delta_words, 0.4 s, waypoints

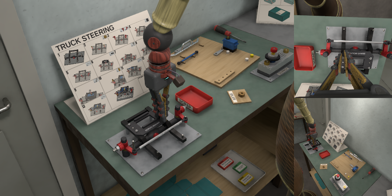R 5 664 777, 1 100 0, -73 0 -68, 8. Base. Camera 1621, -4 61 79, 100 7 0

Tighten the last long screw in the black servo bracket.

R left 2 cw 16 open 4 B500500500
